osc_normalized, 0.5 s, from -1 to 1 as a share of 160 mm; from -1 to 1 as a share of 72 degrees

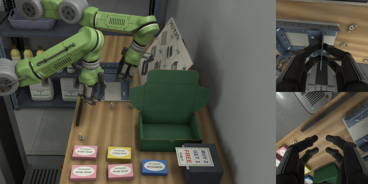R 368 -109 96, 0 0 -100, 54 84 0, 19, tips 19 -17 147, 18 17 146, -18 17 146, -18 -17 147. L 483 43 102, -35 2 -93, 7 -100 -5, 0, tips 18 6 146, 18 -6 146, -18 -7 146, -18 5 146. Base. Camera 468 -964 791, 7 79 -61, 100 -4 6

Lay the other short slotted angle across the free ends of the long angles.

[0.001, 0.002, 0.000, 0.000, 0.000, 0.000, 0.70, 0.000, 0.000, 0.000, 0.000, 0.000, 0.000, 0.000, 0.000, 0.000, 0.000, 0.000, 0.000, -0.001, -0.013, -0.078, -0.004, 0.004, -0.008, 1.00, 0.000, 0.000, 0.000, 0.000, 0.000, 0.000, 0.000, 0.000, 0.000, 0.000, 0.000, 0.000, 0.000, 0.000, 0.000]
